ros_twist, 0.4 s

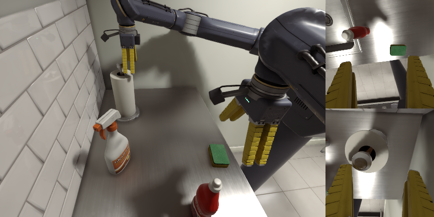R 730 -239 1163, 0 0 -100, 0 -100 0, 110. L 414 195 1176, 0 0 -100, 2 -100 0, 110. Camera 640 435 1486, -8 -76 -65, -100 6 5

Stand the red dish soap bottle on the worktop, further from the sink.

right_twist: {linear: {x: 0.000, y: 0.000, z: 0.000}, angular: {x: 0.00, y: 0.00, z: 0.00}}
right_gripper: {position: 0.110}
left_twist: {linear: {x: 0.099, y: 0.152, z: -0.032}, angular: {x: 0.01, y: -0.01, z: 0.32}}
left_gripper: {position: 0.064}
